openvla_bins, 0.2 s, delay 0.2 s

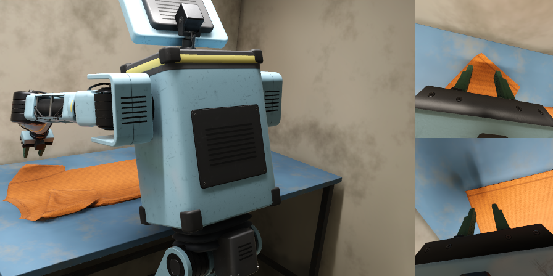R -264 34 1900, -10 96 26, 64 26 -72, 35. L -696 63 1666, -43 65 63, 77 -10 63, 47. Base. Camera 1437, 8 -96 -27

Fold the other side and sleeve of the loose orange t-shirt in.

127 135 134 128 130 129 82 125 134 135 128 128 128 109 128 128 128
